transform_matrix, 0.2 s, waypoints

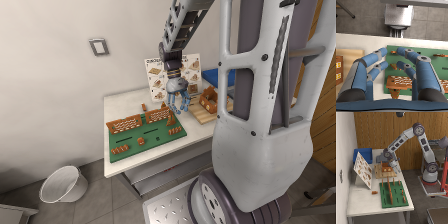R 637 -46 169, -42 -4 -91, -11 99 0, 20, tips 18 -18 147, 18 18 147, -18 18 147, -18 -18 147. Base. Camera 290 159 531, 67 -27 -69, -38 -93 0
matrix: -0.900 -0.106 -0.423 0.637 -0.097 0.994 -0.043 -0.046 0.425 0.002 -0.905 0.169; gripper: 0.020; thumb: 0.018 -0.018 0.147; index: 0.018 0.018 0.147; middle: -0.018 0.018 0.147; ring: -0.018 -0.018 0.147
base: 0.000 0.000 0.000

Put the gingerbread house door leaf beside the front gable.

matrix: -0.873 -0.277 -0.401 0.635 -0.250 0.961 -0.119 -0.019 0.418 -0.003 -0.908 0.163; middle: -0.018 0.019 0.147; ring: -0.018 -0.017 0.147
